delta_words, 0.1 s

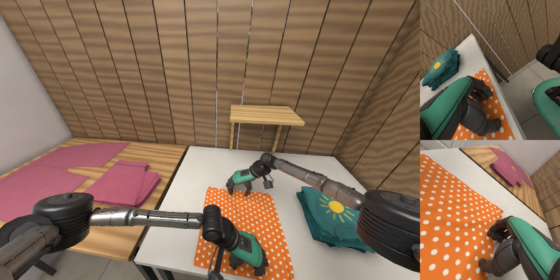R 128 555 432, 0 100 -1, -98 0 19, 50, tips 15 15 124, 21 79 125, 4 79 125, -13 80 122, -28 82 109. L 101 554 162, -1 100 -1, -99 -1 15, 50, tips 15 -14 124, 21 -79 125, 4 -79 125, -12 -80 121, -28 -82 109. Base. Camera 1370, -1 52 85, 100 1 0

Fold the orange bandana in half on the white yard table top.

R down 3 tipaway 0 open 1t500500500i500500500m500501500r500500500l500500500 L down 3 away 1 tipaway 0 open 1t500500500i500500500m500500500r500500500l500500500
